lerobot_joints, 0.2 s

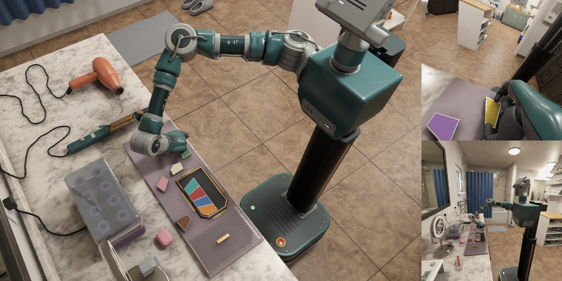R joints 95 40 -124 81 -67 98 45, 457 -281 13, -3 -28 -96, -100 9 0, 27, tips 17 18 107, 16 77 108, 7 43 66, -9 40 59, -21 40 53. Torso joints 723. Base. Camera 743 355 1047, -33 -46 -82, -82 57 1
{"j1.pos": 94.7, "j2.pos": 40.2, "j3.pos": -123.8, "j4.pos": 81.2, "j5.pos": -66.9, "j6.pos": 98.1, "j7.pos": 45.3, "grip.pos": 28, "thumb_x.pos": 16.5, "thumb_y.pos": 18.2, "thumb_z.pos": 107.5, "index_x.pos": 16.0, "index_y.pos": 76.7, "index_z.pos": 107.9, "middle_x.pos": 6.5, "middle_y.pos": 43.4, "middle_z.pos": 66.0, "ring_x.pos": -9.4, "ring_y.pos": 40.1, "ring_z.pos": 59.0, "little_x.pos": -20.9, "little_y.pos": 39.8, "little_z.pos": 53.5, "t1.pos": 722.6, "forward.pos": 0.0, "left.pos": 0.0, "turn_left.pos": 0.0}

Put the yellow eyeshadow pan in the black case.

{"j1.pos": 95.6, "j2.pos": 40.6, "j3.pos": -123.6, "j4.pos": 82.0, "j5.pos": -66.6, "j6.pos": 98.8, "j7.pos": 45.7, "grip.pos": 13, "thumb_x.pos": 16.9, "thumb_y.pos": 32.8, "thumb_z.pos": 102.6, "index_x.pos": 18.1, "index_y.pos": 61.6, "index_z.pos": 102.2, "middle_x.pos": 6.5, "middle_y.pos": 43.9, "middle_z.pos": 64.0, "ring_x.pos": -9.9, "ring_y.pos": 40.7, "ring_z.pos": 57.9, "little_x.pos": -20.6, "little_y.pos": 39.9, "little_z.pos": 52.5, "t1.pos": 722.6, "forward.pos": 0.0, "left.pos": -0.1, "turn_left.pos": 0.0}
